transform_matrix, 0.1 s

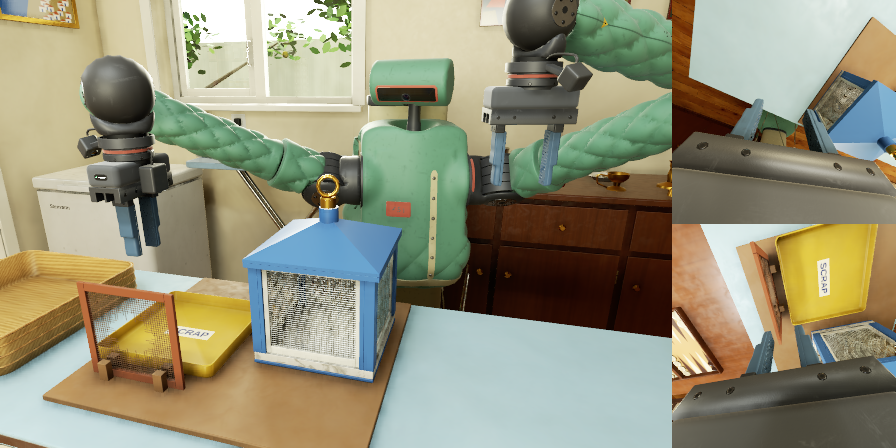R 739 -464 235, 0 1 -100, -97 23 1, 30. L 699 72 323, 0 0 -100, 0 -100 0, 56. Camera 1340 -159 455, -95 -4 -30, -4 100 -1
right matrix: -0.228 -0.974 -0.004 0.739 -0.974 0.228 0.010 -0.464 -0.009 0.006 -1.000 0.235; gripper: 0.030
left matrix: 1.000 -0.001 -0.003 0.699 -0.001 -1.000 0.003 0.072 -0.003 -0.003 -1.000 0.323; gripper: 0.056

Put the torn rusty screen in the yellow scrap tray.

right matrix: -0.238 -0.971 -0.002 0.748 -0.971 0.238 0.002 -0.486 -0.001 0.002 -1.000 0.217
left matrix: 1.000 0.000 -0.004 0.699 0.000 -1.000 0.003 0.071 -0.004 -0.003 -1.000 0.322
